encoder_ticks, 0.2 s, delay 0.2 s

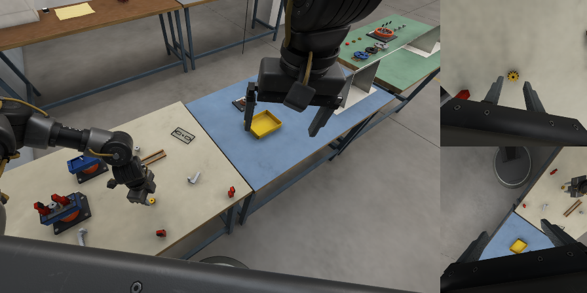R joints 151 8 -123 123 -38 40 -154, 379 -75 493, 0 0 -100, 0 100 0, 110. L joints 74 44 -122 111 -52 -25 61, 372 313 46, -1 0 -100, 100 -1 -1, 42. Torso joints 876. Camera 123 9 762, 59 7 -81, 12 -99 0
3763,2137,647,3444,1617,2498,292,110,2894,2551,658,3314,1454,1769,2744,42,876

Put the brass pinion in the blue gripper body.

3763,2137,647,3444,1617,2498,292,110,2877,2548,659,3294,1470,1764,2727,42,876
